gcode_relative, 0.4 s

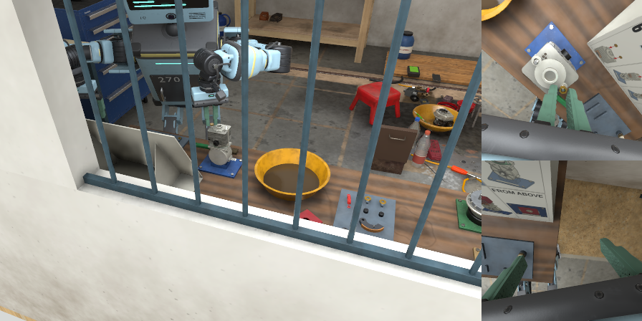R 495 -284 167, -1 -1 -100, 0 -100 1, 110. L 569 163 178, 1 -1 -100, 25 -97 1, 15. Base. Camera 1686 266 846, -80 0 -60, 0 100 -1

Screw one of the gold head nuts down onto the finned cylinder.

T2 G91 G1 X4.2 Y-4.1 Z-0.5 A0.0 B0.1 C49.7 S15.0
